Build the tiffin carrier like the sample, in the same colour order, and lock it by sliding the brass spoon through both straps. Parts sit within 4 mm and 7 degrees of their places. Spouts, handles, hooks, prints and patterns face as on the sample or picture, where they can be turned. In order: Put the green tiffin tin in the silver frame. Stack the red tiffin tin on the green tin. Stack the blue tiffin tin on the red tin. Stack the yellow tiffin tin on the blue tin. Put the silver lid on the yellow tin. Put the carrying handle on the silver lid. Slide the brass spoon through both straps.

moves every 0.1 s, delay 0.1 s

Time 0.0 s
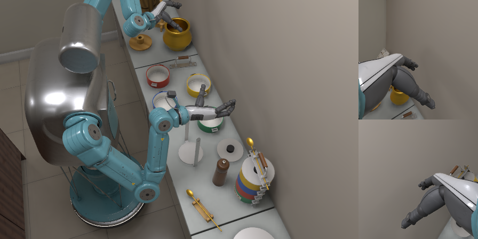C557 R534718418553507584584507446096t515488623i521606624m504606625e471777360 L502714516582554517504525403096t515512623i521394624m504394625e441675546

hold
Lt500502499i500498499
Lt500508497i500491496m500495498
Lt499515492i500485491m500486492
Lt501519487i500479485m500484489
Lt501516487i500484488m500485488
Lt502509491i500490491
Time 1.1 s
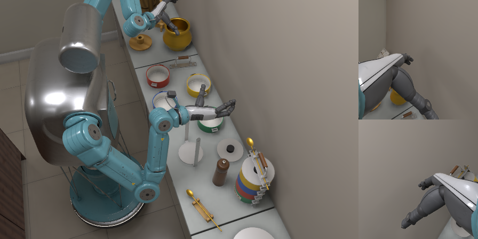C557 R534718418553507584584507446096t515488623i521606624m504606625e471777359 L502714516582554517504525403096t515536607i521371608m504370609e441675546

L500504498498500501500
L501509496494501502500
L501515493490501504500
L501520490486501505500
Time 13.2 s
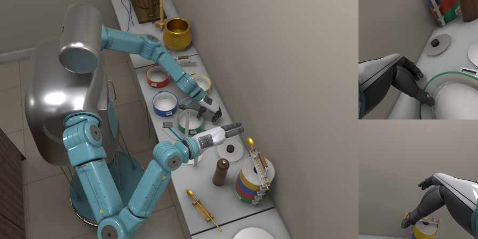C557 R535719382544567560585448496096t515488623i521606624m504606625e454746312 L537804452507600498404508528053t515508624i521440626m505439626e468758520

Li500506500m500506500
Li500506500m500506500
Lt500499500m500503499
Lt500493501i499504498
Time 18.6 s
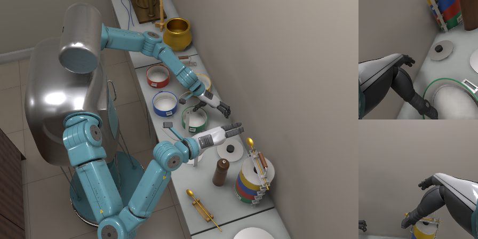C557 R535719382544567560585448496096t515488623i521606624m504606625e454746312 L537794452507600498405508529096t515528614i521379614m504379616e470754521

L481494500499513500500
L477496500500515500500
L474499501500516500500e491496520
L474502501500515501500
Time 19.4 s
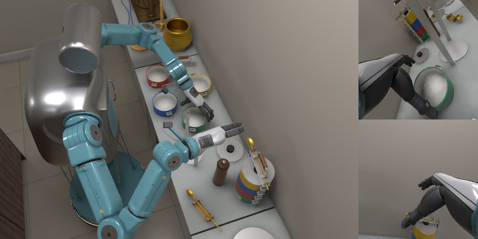C557 R535719382544567560585448496096t515488623i521606624m504606625e454746312 L520793452507600495422508562096t515528614i521379614m504379616e463753534

hold
hold
hold
L500505500
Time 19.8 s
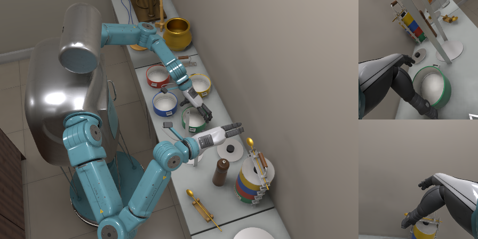C557 R535719382544567560585448496096t515488623i521606624m504606625e454746312 L519794452506600495424508564096t515528614i521379614m504379616e463753534

L499511500
L499516499
L500518500
L500516500
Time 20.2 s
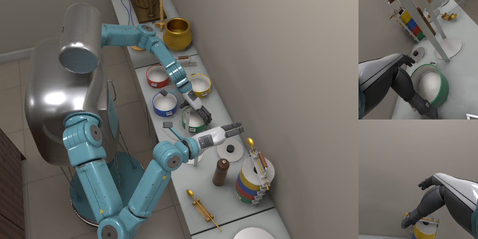C557 R535719382544567560585448496096t515488623i521606624m504606625e454746312 L519799452506600495424508564096t515528614i521379614m504379616e462755534

L500512500
hold
L500502500
hold
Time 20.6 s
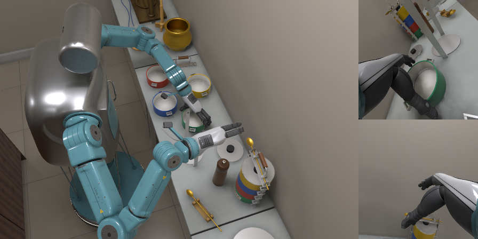C557 R535719382544567560585448496096t515488623i521606624m504606625e454746312 L519804452506600495424508564096t515528614i521379614m504379616e461758533

Lt500496503i500505504m500505504
hold
Li500506504m500505504
Lt500498501i500507504m500506503
Lt500497501i500507504m500506503
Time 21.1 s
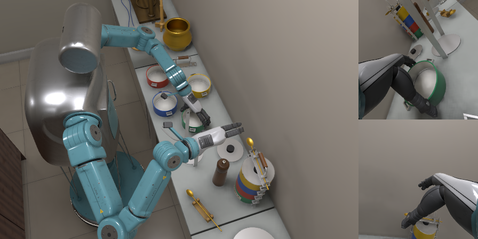C557 R535719382544567560585448496096t515488623i521606624m504606625e454746312 L519804452506600495424508564096t515524617i521385619m504384620e461758533

Lt500497501i500506503m500506503
Lt500497502i500500499m500505503
Lt500502499i500499499m500505503
Lt500501500i500501501m500500499
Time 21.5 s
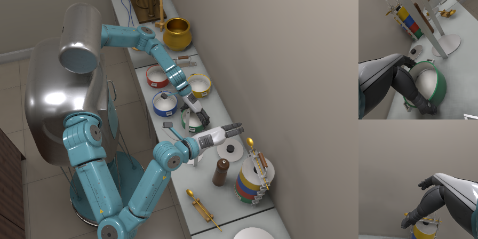C557 R535719382544567560585448496096t515488623i521606624m504606625e454746312 L519804452506600495424508564096t515522618i521388620m504390624e461758533

Lt500492503i500506503m500502500
Lt500483505i500512504m500504500
Lt500479506i500514504m500507501
Lt500483504i499514504m500508501
Lt500484504
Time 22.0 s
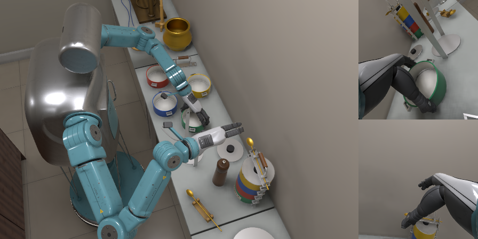C557 R535719382544567560585448496096t515488623i521606624m504606625e454746312 L519804452506600495424508564096t516517620i521389621m504390623e461758533

hold
Li499515504m500509501
hold
L500496500
L500487500
L501473500499499500500t498486504
L501460499500498500500
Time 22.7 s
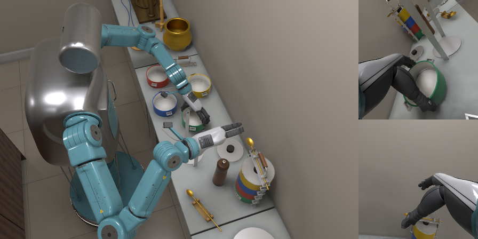C557 R535719382544567560585448496096t515488623i521606624m504606625e454746312 L519800452506600495423508564096t516517620i521389621m504390623e461757533

L503451497500495500500e514477499
L504448494500493500500e517475494
L507449491500492500500e519475488
L509452487500492500500
